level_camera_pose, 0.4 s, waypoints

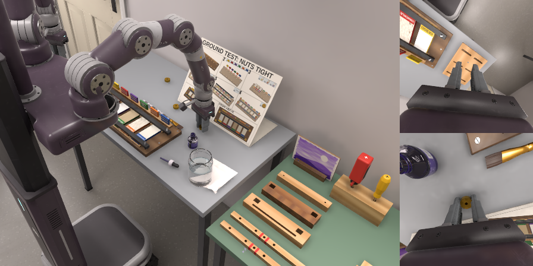R 31 990 1120, 0 100 0, -59 0 81, 25. L -587 827 1371, 0 100 0, -94 0 33, 25. Base. Camera 1828, 1 68 74, 100 -2 0
R508748530500600500441500581025 L353707593500600500406500533025 B500500500

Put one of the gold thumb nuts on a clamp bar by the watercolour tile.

R499735527500600500441500581000
